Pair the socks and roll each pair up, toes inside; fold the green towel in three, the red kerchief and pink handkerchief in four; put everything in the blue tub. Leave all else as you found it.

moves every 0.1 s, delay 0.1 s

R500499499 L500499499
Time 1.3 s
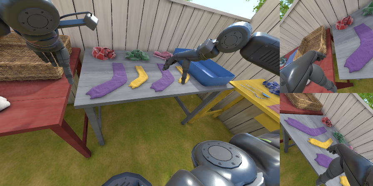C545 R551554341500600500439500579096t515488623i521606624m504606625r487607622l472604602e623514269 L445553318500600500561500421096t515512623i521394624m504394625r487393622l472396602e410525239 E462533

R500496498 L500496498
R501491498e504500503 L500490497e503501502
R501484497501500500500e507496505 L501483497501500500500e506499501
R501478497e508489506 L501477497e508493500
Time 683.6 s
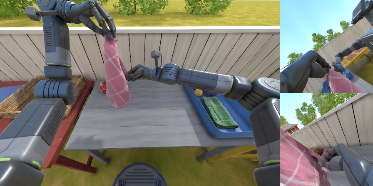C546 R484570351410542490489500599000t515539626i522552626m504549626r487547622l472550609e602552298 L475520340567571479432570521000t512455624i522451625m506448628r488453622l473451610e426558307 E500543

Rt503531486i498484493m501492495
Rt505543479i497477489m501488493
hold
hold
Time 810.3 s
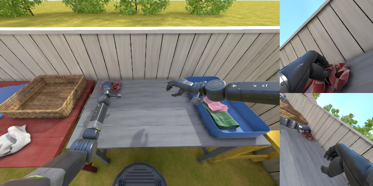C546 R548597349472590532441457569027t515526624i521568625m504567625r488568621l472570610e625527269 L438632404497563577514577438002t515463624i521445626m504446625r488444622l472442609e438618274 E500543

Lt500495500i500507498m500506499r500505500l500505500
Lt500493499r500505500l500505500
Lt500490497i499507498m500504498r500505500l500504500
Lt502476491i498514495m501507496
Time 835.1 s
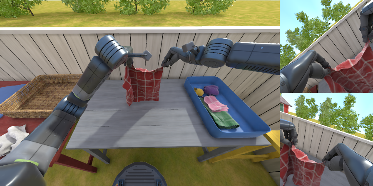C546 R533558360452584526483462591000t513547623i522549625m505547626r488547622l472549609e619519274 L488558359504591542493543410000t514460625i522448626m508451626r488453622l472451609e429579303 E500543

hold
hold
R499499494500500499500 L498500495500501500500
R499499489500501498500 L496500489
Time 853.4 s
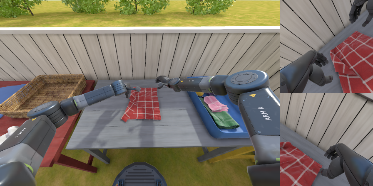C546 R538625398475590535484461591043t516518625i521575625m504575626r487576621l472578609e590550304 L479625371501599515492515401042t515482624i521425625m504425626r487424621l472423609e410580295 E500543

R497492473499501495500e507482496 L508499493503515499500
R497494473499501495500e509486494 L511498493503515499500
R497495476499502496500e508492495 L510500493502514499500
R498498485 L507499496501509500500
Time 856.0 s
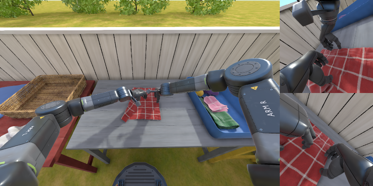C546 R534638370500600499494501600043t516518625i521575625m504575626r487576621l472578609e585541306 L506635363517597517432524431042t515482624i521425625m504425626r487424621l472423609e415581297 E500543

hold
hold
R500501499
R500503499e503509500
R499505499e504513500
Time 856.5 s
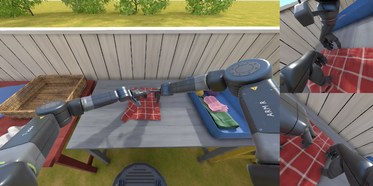C546 R535638370500600499494501600043t516518625i521575625m504575626r487576621l472578609e585541306 L506635363517597517432524431042t515482624i521425625m504425626r487424621l472423609e415581297 E500543

R500507499e503512500
R500507499500501500500e502512500
R499507499e502513500
R500506499e503512499
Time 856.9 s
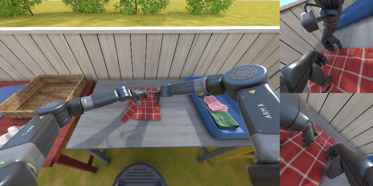C546 R535641370500600499495501600043t516518625i521575625m504575626r487576621l472578609e586546306 L506634363517597517432524431042t515482624i521425625m504425626r487424621l472423609e415581297 E500543

R500504499e503510499
R500501499e504506498
Re500502500
hold
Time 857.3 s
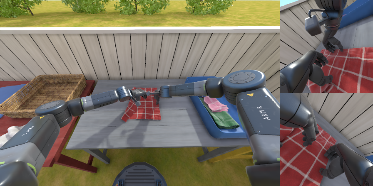C546 R535643370500600499495501600043t516518625i521575625m504575626r487576621l472578609e588550305 L506634363517597517432524431042t515482624i521425625m504425626r487424621l472423609e415581297 E500543

hold
hold
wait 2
R500501499
R500502499
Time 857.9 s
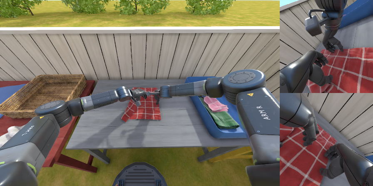C546 R535643370500600499495501600043t516518625i521575625m504575626r487576621l472578609e587550305 L506634363517597517432524431042t515482624i521425625m504425626r487424621l472423609e415581297 E500543

R500502499
R500502499
hold
R500502498m500501500
Rt499501500
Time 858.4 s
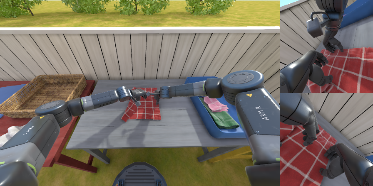C546 R535644370500600499495501600042t515518625i521575625m504575625r487576621l472578609e587550306 L506634363517597517432524431042t515482624i521425625m504425626r487424621l472423609e415581297 E500543

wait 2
R500503499t500506499i500495500m500496500r500495500l500494500
hold
Rt500506500m500496500l500494500
Ri500495500m500496500r500496500l500495500
Rt500503500m500496500r500496500l500495500
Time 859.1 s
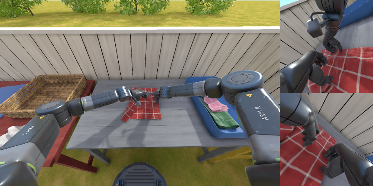C546 R535644371500600500495500600033t515523624i521572625m504571625r487571621l472572609e587551306 L506634363517597517432524431042t515482624i521425625m504425626r487424621l472423609e415581297 E500543

Rt500504500i500495500m500496500r500496500l500495500
Rt500505500i500495500m500496500r500496500l500495500
Ri500495500m500496500r500496500l501495500
Rt500505500i500495500m500496500r500496500l501495500
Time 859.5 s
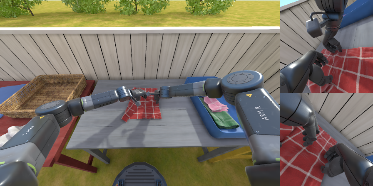C546 R534644370500600499495501600025t515526625i521567626m504566625r487566621l472565609e587551306 L506634363517597517432524431042t515482624i521425625m504425626r487424621l472423609e415581297 E500543

Rt500505500i500494500m500496500r500496500l500495500
R501502498t500505500i501494500m500496500r500496500l500495500
Rt500506500i501494500m500496500r500496500l500495500
Rt500506500i500494500m500496500r500496500l500495500
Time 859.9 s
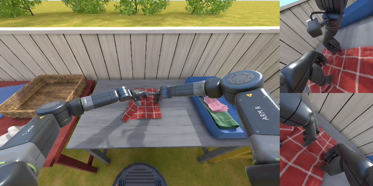C546 R534644370500600499495501600015t515531625i521561626m504561625r487561621l472559609e587550306 L506634363517597517432524431042t515482624i521425625m504425626r487424621l472423609e415581297 E500543

R501503498t500506500i500494500m500496501r500496500l500495500
Rt500506499i500494499m500495500r500496500l500495500
Rt500507499i500493499m500495500r500495500l500495500
R501502498t500507499i500493499m500494499r500495500l500495500
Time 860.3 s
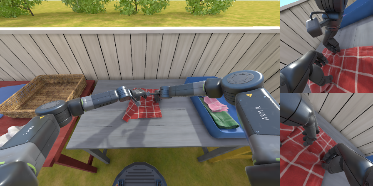C546 R535644370500600499495501600004t515536625i521555626m504556626r487556621l472553609e587550306 L506634363517597517432524431042t515482624i521425625m504425626r487424621l472423609e415581297 E500543

Rt500505500m500495500r500495500
Rt500506500i500494499m500495500r500495500
Rt500502499i499499499m500494499r500495500
R501503498t501510497i499494498m500497499
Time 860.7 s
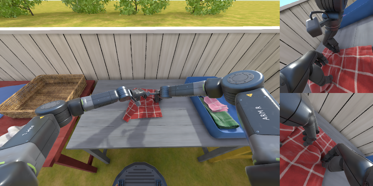C546 R535644370500600499495501600000t515539626i522552626m504551626r487550622l472549609e587550306 L506634363517597517432524431042t515482624i521425625m504425626r487424621l472423609e415581297 E500543

Rt502523491i498487495m500495497
Rt504535483i498480491m501493495
Rt505537481i498478490m501491495
hold
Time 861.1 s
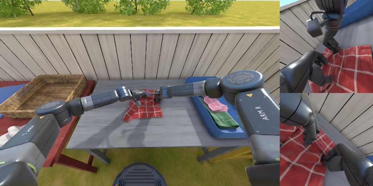C546 R535644370500600499495501600000t514542624i521552626m504549625r487547621l472549609e587550306 L506634363517597517432524431042t515482624i521425625m504425626r487424621l472423609e415581297 E500543

hold
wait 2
L501501500
L503504500500501500500
L504508500
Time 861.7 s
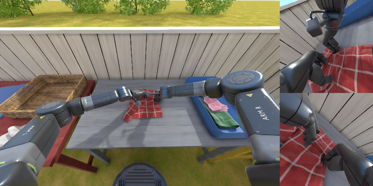C546 R535644370500600499495501600000t513545624i521552626m504548625r487547621l472549609e587550306 L506635363517597517432524431042t515482624i521425625m504425626r487424621l472423609e415581298 E500543

L503510500
L501511500
L500511501501500500500
L497510501
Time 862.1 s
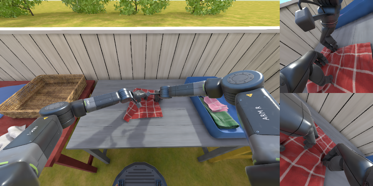C546 R535644370500600499495501600000t513545624i521552626m504548625r487547621l472549609e587550306 L507639364517597517431524431042t515482624i521425625m504425626r487424621l472423609e417583297 E500543

L495508501
L491504502
L489501502
L487500502
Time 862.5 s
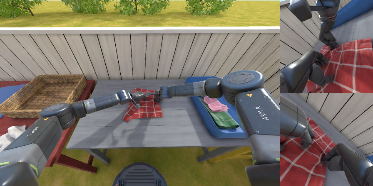C546 R535644370500600499495501600000t513545624i521552626m504548625r487547621l472549609e587550306 L504642365517597517431524431041t516481624i521425625m504425626r487424621l472423609e417584297 E500543

L487500502500499500500
L487500502500498500500
L487500502500497500500
L488500503500496500500t498503501
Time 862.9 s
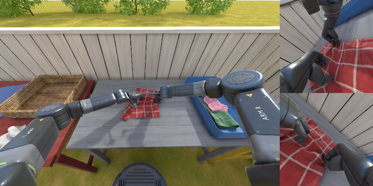C546 R535644370500600499495501600000t513545624i521552626m504548625r487547621l472549609e587551306 L499642366517597517433524430041t516480624i521425625m504425626r487424621l472423609e413583296 E500543

L488500503500496500500e493499497
L488500502500496500500e493498497
L487500502500496500500
Ri498477489 L487500502500497500500t497505500
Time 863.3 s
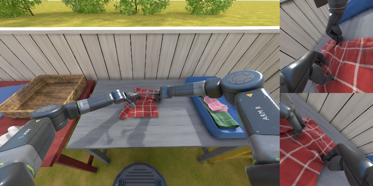C546 R535644370500600499495501600000t514545624i521552626m504548625r487547621l472549609e587551306 L494642367516597518437524426040t516480625i521425625m504425626r487424621l472423609e411583294 E500543

L487500503501497500500
L487501503501496500500
L488501503500496500500
L490501502500497500500
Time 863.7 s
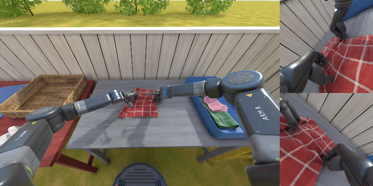C546 R535644370500600499495501600000t514545623i522552626m504547624r487547621l472549609e587551306 L489642368515597520441525423042t515481625i521425625m504425626r487424621l472423609e408584293 E500543

L492501502500498500500
hold
Lt497504500
hold
Lt496505500
L498500500
L496500500500498501500
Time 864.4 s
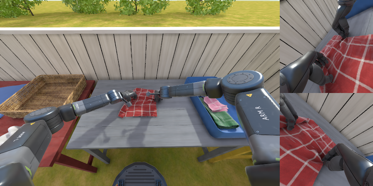C546 R535644370500600499495501600000t514546623i522552626m504547624r487547621l472549609e587551306 L487642369515597520443525422041t516481624i521425625m504425626r487424621l472423609e407584292 E500543

L494499501500497501500
L492499502500496501500
L490499502500496500500
L489500502500496500500
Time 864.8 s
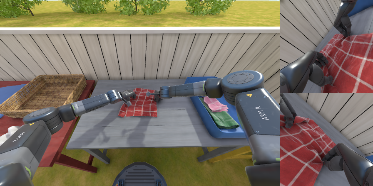C546 R535644370500600499495501600000t514546623i522552626m504547624r487547621l472549609e587551306 L484642370513597520446524419044t513484624i521425625m504425626r487424621l472423609e406584291 E500543

L489500502500496500500t500501500
L488500502501496500500t500501499
L488500502501496500500t501500499
L488500502500497500500
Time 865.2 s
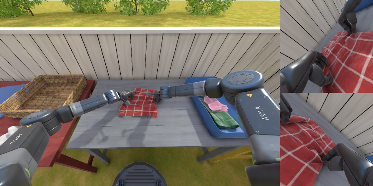C546 R535644370500600499495501600000t514546623i522552626m504547624r487547621l472549609e587551306 L480642371512597521451524416044t514484624i521425625m504425626r487424621l472423609e404585289 E500543

L488499502500497500500
L488499503500496500500t500500501
L489499502500496500500i500501500m500501500r500502500l500501500
L489499502500496500500t501495500i500503499m500502499r500506500l500506500
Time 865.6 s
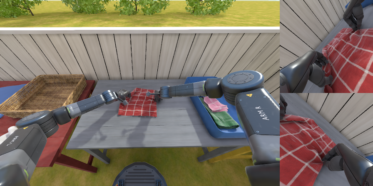C546 R535644370500600499495501600000t514546623i522552626m504547624r487547621l472549609e588551306 L474642372511597521455524414044t515483624i521425625m504425626r487424621l472423609e402586288 E500543

L488499502500496500500t500493499i500504499m500503499r500507500
L489499502500495500500t500495500i500503500l501505500
L489499502501495501500t500499500r500503500l501503500
L489499502501496500500r500502500
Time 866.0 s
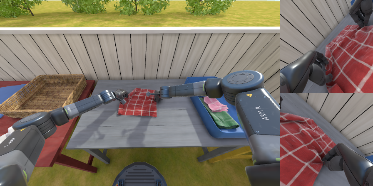C546 R535644370500600499495501600000t514546623i522552626m504547624r487547621l472549609e588551306 L469642373510597522461524411035t515477624i521428625m504427625r487431621l472428609e401586286 E500543

L489499502500496500500i500501500m500502500r500502500l500503500
L491499501500497500500r500502500
L494499501500498500500
L497499500
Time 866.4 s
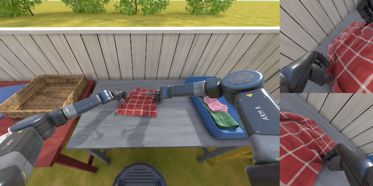C546 R535644370500600499495501600000t514546623i522552626m504547624r487547621l472549609e588551306 L465642374508597523466524409034t516478624i521429625m504429625r488433621l473432609e399587284 E500543

Lt499503501i500496501m500496501r500491500l500491500
Lt499505501m500495501r500490500l500490500
Lt499505501i500496500
Lt499505500
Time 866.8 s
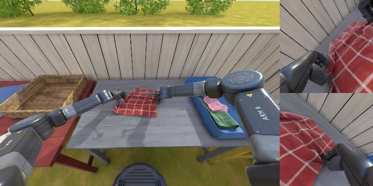C546 R535644370500600499495501600000t514546623i522552626m504547624r487547621l472549609e588551306 L464642374508597523467524409038t516480624i521426626m504426625r487427621l472425609e399587284 E500543

hold
hold
Lt499503500
hold
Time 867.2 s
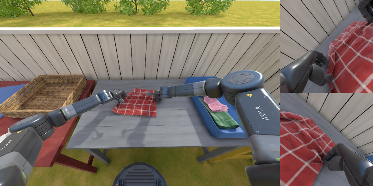C546 R535644370500600499495501600000t514546623i522552626m504547624r487547621l472549609e588551306 L464642374508597523467524409042t515482624i521425625m504425626r487424621l473422609e399587284 E500543

hold
L499500500
L498499501500499500500
L496499503500498500500
L494499505500496500500e500497502
L492498507501496500500
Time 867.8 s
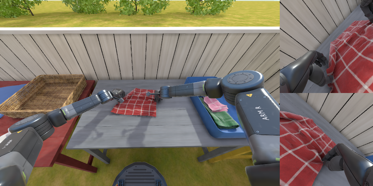C546 R535644370500600499495501600000t514546623i522552626m504547624r487547621l472549609e587551306 L463642375508597522468524408043t516483624i521425625m504425626r487424621l473422609e399586284 E500543

L490498507501496500500t498501501
L490498507500496500500t499499500
L491499506500497500500t500498500
L491499506500497500500
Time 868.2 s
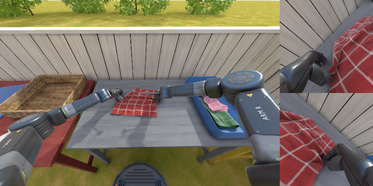C546 R535644370500600499495501600000t514546623i522552626m504547624r487547621l472549609e588550306 L459642378506597523474524406044t514484625i521425625m504425626r487424621l473422609e399586285 E500543

L490499505
L490498505500498500500
L490499505500497500500
L489499505500497500500
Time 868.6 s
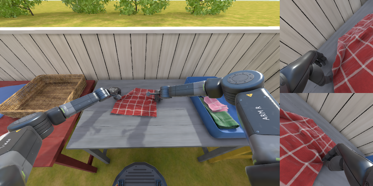C546 R535644370500600499495501600000t514546623i522552626m504547624r487547621l472549609e588550306 L454642380505597523478524406043t515483625i521425625m504425626r487424621l473422609e399585285 E500543

L489499504500498500500
L489497504500498500500
L490496504
L491493504499498501500
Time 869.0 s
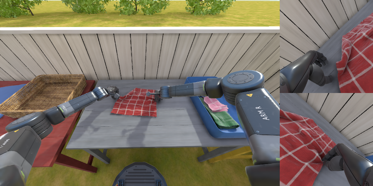C546 R535644370500600499495501600000t514546623i522552626m504547624r487547621l472549609e588550306 L450641382505597523481524405043t515483625i521425625m504425626r487424621l473422609e398584285 E500543

L495490502497498501500
L499488500495499501500
L501488498495499501500
L502488496496499501500
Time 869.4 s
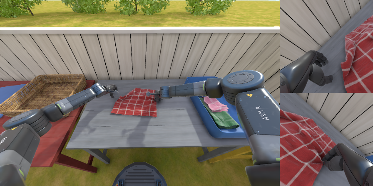C546 R535644370500600499495501600000t514546623i522552626m504547624r487547621l472549609e588550306 L448638383503598518483519403043t515483625i521425625m504425626r487424621l473422609e398582286 E500543

L502491495496499501500
L502493497
L502496498
hold
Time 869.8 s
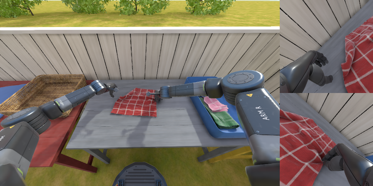C546 R535644370500600499495501600000t514546623i522552626m504547624r487547621l472549609e588550306 L448635382502599514484514402043t515483625i521425625m504425626r487424621l473422609e397579287 E500543

hold
hold
L502498498499502500500t500494500i500505500m500505500r500505500l500505500
L505498496498503501500
L507497495497505501500i500505500m500506500r500505500
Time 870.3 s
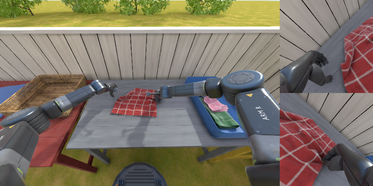C546 R535644370500600499495501600000t514546623i522552626m504547624r487547621l472549609e588550306 L449634381502599513482513403038t515480625i521427625m504427626r487426621l472425609e397579287 E500543

L510497493497506501500t500495500i500505500m500506500r500505500l500505500
L511497493497507501500t500499500i500501500m500501500r500504500
L512498492496508501500t501492498i500504499m500502499r500503500e502493504
L511498493496508501500t500498500i500502500m500501500e502493505
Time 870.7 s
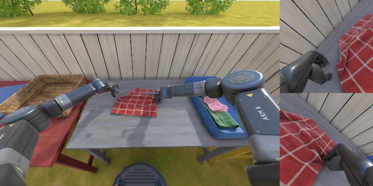C546 R535644370500600499495501600000t514546623i522552626m504547624r487547621l472549609e588550306 L453634378502600508473509404029t515475625i521432625m504432626r488432621l472430609e398577288 E500543

L511498494497507501500t501494499i500503500m500503500e503495504
L511500493497506501500t501490498i500505499m500504499
L511500494497506501500t500501500i500499500m499500500
L511503494496506501500i500498500m500499500
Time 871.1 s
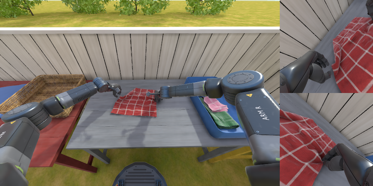C546 R535644370500600499495501600000t514546623i522552626m504547624r487547621l472549609e588551306 L457634376501600503464504407016t516466623i521436625m504435625r488433621l472431609e399575290 E500543

L511503494497505501500i500497501
L508503495498504501500
L506502496498503501500
hold
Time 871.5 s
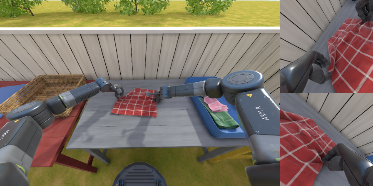C546 R535644370500600499495501600000t514546623i522552626m504547624r487547621l472549609e588551306 L461635374500600500457500410024t515472624i521433625m504434625r488433621l472431609e401576292 E500543

hold
hold
L501501499
L501503499
L501506499
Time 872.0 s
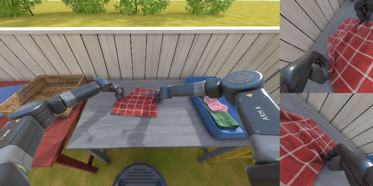C546 R535644370500600499495501600000t514546623i522552626m504547624r487547621l472549609e588551306 L461636373499600499456498410024t515473624i521433625m504434625r488433621l472431609e402576292 E500543

L500507499
L500508499501500500500
L500508499
L500508499
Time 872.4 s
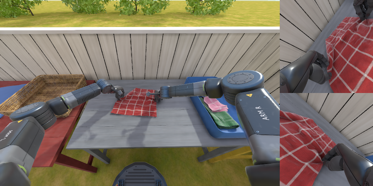C546 R535644370500600499495501600000t514546623i522552626m504547624r487547621l472549609e588551306 L461638373499600499456498410024t515473624i521433625m504434625r488433621l472431609e402577292 E500543

L500508499500500499500
L500506500
L501504500
hold
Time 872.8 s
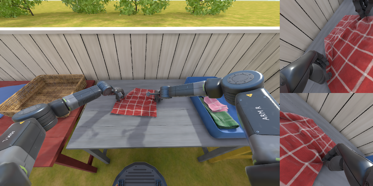C546 R535644370500600499495501600000t514546623i522552626m504547624r487547621l472549609e588551306 L461643373500600499456499410024t515473624i521433625m504434625r488433621l472431609e403579291 E500543

hold
L500499499
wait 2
L500500499
L500501499
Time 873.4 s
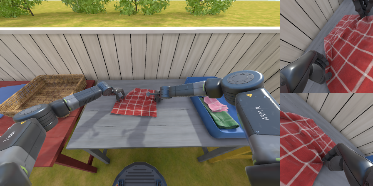C546 R535644370500600499495501600000t514546623i522552626m504547624r487547621l472549609e588551306 L461643373500600499456499410024t515473624i521433625m504434625r488433621l472431609e403579291 E500543

L500502499
L500502500
L500502499
L500502499
L500502499
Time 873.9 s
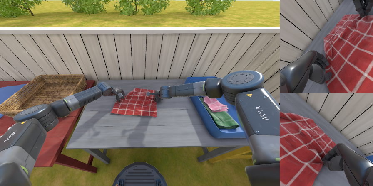C546 R535644370500600499495501600000t514546623i522552626m504547624r487547621l472549609e587551306 L461644373500600500456500410024t515473624i521434625m504434625r488433621l472431609e403580291 E500543

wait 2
Lt500496500i500504500m500505500r500504500l500505500
L500503498
Lt500496500i500504500r500505500l500505500
L500503498t500497500i500504500m500505500r500505500l500506500
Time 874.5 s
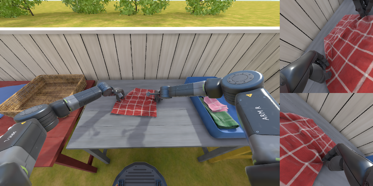C546 R535644370500600499495501600000t514546623i522552626m504547624r487547621l472549609e587551306 L462644374501600500456500410017t515469624i521437625m504438625r488436621l472435609e403580291 E500543

Lt500497500i500504500m500505500r500505500l500506500
Lt500497500i500504500m500505500r500505500l500506500
Lt500497500i500505500m500505500r500505500l500506500
L499502498t500496500i500505500m500505500r500505500l500506500
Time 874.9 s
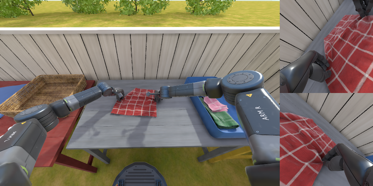C546 R535644370500600499495501600000t514546623i522552626m504547624r487547621l472549609e587551306 L462644374501600500456500410010t515467624i521440625m504443625r488442621l472442609e403580291 E500543

Lt500496500i500506500m500505500r500505500l500506500
Lt500495500i500507500m500505500r500505500l501506500
Lt500496500i500506499m500505500r500505500
Lt500496500i500508498m500505500r500505500
